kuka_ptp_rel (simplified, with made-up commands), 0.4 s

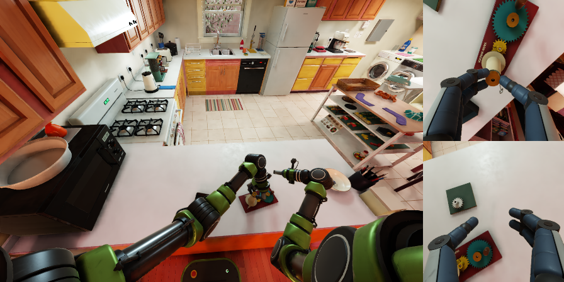R joints 42 7 102 53 -98 61, 547 -449 1070, 56 -10 -82, -21 -98 -2, 54, tips 0 -36 146, 12 35 147, -12 35 147. L joints -48 40 53 39 -101 83, 446 -262 1040, 1 1 -100, -87 -50 -1, 16, tips 0 18 144, 12 -15 145, -12 -16 146. Torso joints 800. Base. Camera 130 6 1808, 69 -5 -72, -6 -100 1

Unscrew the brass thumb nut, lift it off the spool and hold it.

R: GRIP(54.7)
L: PTP_REL {A1 -2.20, A2 -9.47, A3 15.88, A4 -12.90, A5 22.66, A6 42.92}
L: GRIP(0.3)
L: SET_thumb({thumb_x 0.0, thumb_y -1.8, thumb_z -0.8})
L: SET_index({index_x 0.0, index_y 1.1, index_z -0.1})
L: SET_middle({middle_x 0.0, middle_y 1.3, middle_z -0.5})
